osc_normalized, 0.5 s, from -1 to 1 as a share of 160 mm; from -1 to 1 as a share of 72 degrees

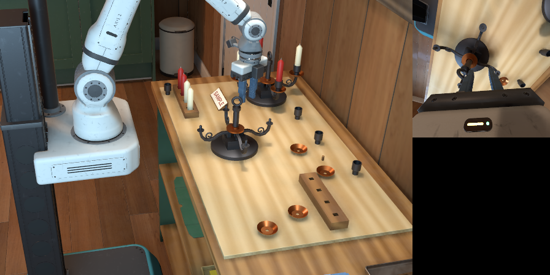R 512 -31 185, 0 0 -100, 87 49 0, 34. Base. Camera -6 -1535 998, 22 83 -52, 97 -24 3

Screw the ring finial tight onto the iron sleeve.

[-0.077, -0.138, -0.005, 0.002, 0.002, 0.254, 0.39, 0.000, 0.000, 0.000]
